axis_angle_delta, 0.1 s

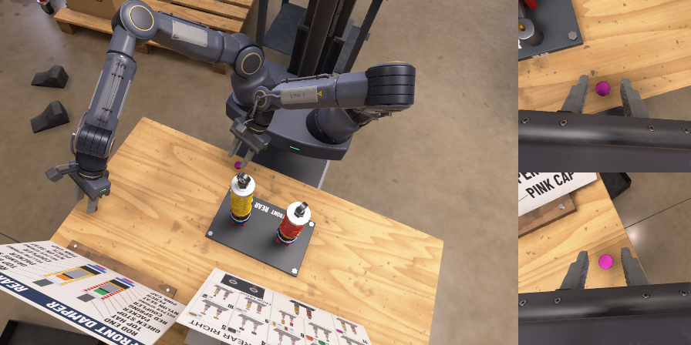R 658 -400 53, 47 -17 -87, -34 -94 0, 42. L 351 -83 52, 47 -17 -87, -34 -94 0, 42. Base. Camera 799 99 916, -45 -11 -89, -39 92 8

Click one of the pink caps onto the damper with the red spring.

right position: 0.0 0.0 0.0
left position: 0.0 0.1 -2.0; rotation: -0.19 0.94 -0.30 0.1
base: 0.0 0.0 0.0
